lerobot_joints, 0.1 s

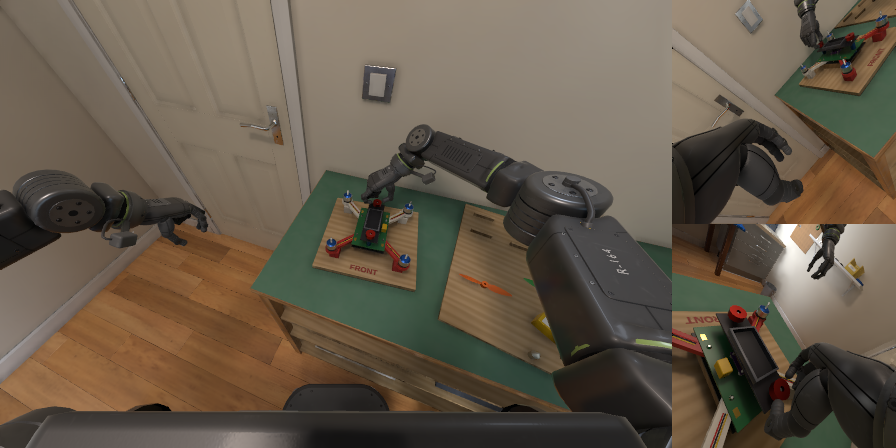R joints 84 26 -95 53 127 -72 -82, 602 -117 97, 0 1 -100, -16 99 1, 19, tips 14 18 90, 14 61 91, 5 37 62, -8 33 55, -18 33 50. L joints 119 92 -120 126 85 -53 7, 429 317 172, 0 0 -100, -87 50 0, 32, tips 13 -17 104, 20 -62 105, 5 -62 105, -8 -34 55, -18 -32 50. Torso joints 757. Base. Head 0 50. Camera 132 2 562, 64 0 -77, 0 -100 0
{"right_j1.pos": 83.6, "right_j2.pos": 25.8, "right_j3.pos": -94.5, "right_j4.pos": 52.5, "right_j5.pos": 127.4, "right_j6.pos": -71.7, "right_j7.pos": -81.8, "right_grip.pos": 23, "right_thumb_x.pos": 13.7, "right_thumb_y.pos": 17.7, "right_thumb_z.pos": 90.4, "right_index_x.pos": 13.8, "right_index_y.pos": 61.0, "right_index_z.pos": 91.2, "right_middle_x.pos": 5.4, "right_middle_y.pos": 36.6, "right_middle_z.pos": 62.0, "right_ring_x.pos": -8.1, "right_ring_y.pos": 33.4, "right_ring_z.pos": 55.0, "right_little_x.pos": -17.7, "right_little_y.pos": 32.9, "right_little_z.pos": 49.8, "left_j1.pos": 118.7, "left_j2.pos": 91.5, "left_j3.pos": -119.7, "left_j4.pos": 126.3, "left_j5.pos": 84.5, "left_j6.pos": -52.7, "left_j7.pos": 6.6, "left_grip.pos": 40, "left_thumb_x.pos": 12.8, "left_thumb_y.pos": -16.7, "left_thumb_z.pos": 104.1, "left_index_x.pos": 20.3, "left_index_y.pos": -61.5, "left_index_z.pos": 105.2, "left_middle_x.pos": 4.9, "left_middle_y.pos": -61.8, "left_middle_z.pos": 104.9, "left_ring_x.pos": -8.5, "left_ring_y.pos": -33.7, "left_ring_z.pos": 55.5, "left_little_x.pos": -18.1, "left_little_y.pos": -32.5, "left_little_z.pos": 50.1, "t1.pos": 756.7, "forward.pos": 0.0, "left.pos": 0.0, "turn_left.pos": 0.0, "pan.pos": 0.1, "tilt.pos": 49.9}

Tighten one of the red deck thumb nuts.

{"right_j1.pos": 83.6, "right_j2.pos": 25.1, "right_j3.pos": -94.4, "right_j4.pos": 51.2, "right_j5.pos": 127.5, "right_j6.pos": -73.1, "right_j7.pos": -83.4, "right_grip.pos": 23, "right_thumb_x.pos": 14.3, "right_thumb_y.pos": 17.6, "right_thumb_z.pos": 90.7, "right_index_x.pos": 13.3, "right_index_y.pos": 61.0, "right_index_z.pos": 91.1, "right_middle_x.pos": 5.4, "right_middle_y.pos": 36.6, "right_middle_z.pos": 62.1, "right_ring_x.pos": -8.1, "right_ring_y.pos": 33.4, "right_ring_z.pos": 55.0, "right_little_x.pos": -17.5, "right_little_y.pos": 32.9, "right_little_z.pos": 49.9, "left_j1.pos": 118.7, "left_j2.pos": 91.6, "left_j3.pos": -119.7, "left_j4.pos": 126.4, "left_j5.pos": 84.6, "left_j6.pos": -52.7, "left_j7.pos": 6.6, "left_grip.pos": 40, "left_thumb_x.pos": 12.9, "left_thumb_y.pos": -16.5, "left_thumb_z.pos": 104.2, "left_index_x.pos": 20.3, "left_index_y.pos": -61.1, "left_index_z.pos": 105.1, "left_middle_x.pos": 4.8, "left_middle_y.pos": -61.9, "left_middle_z.pos": 104.9, "left_ring_x.pos": -8.5, "left_ring_y.pos": -33.8, "left_ring_z.pos": 55.6, "left_little_x.pos": -18.0, "left_little_y.pos": -32.3, "left_little_z.pos": 49.4, "t1.pos": 756.6, "forward.pos": -0.1, "left.pos": 0.0, "turn_left.pos": 0.0, "pan.pos": 0.1, "tilt.pos": 49.9}
